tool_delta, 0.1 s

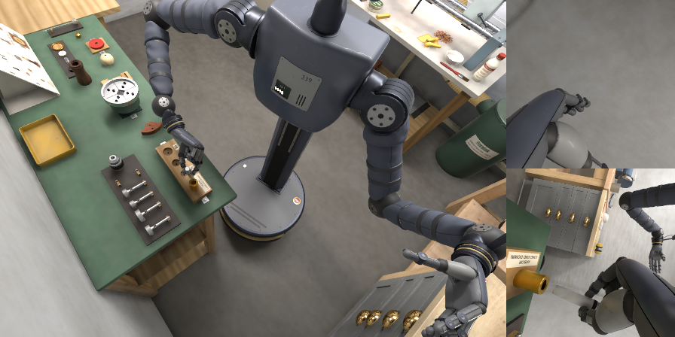R -113 813 404, -7 48 -87, 99 -5 -11, 4, tips 15 33 124, 16 60 125, 7 45 62, -10 42 56, -22 41 51. L 334 450 30, -100 -4 4, 3 23 97, 96, tips 15 12 123, 21 -106 124, 4 -106 125, -13 -107 122, -28 -104 102. Base. Camera 962, 10 88 46, 99 -12 0

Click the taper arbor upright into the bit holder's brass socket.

R503506501496488493496t501515495i502486495m500500500r500500500l500500500 L500500500 B500500500
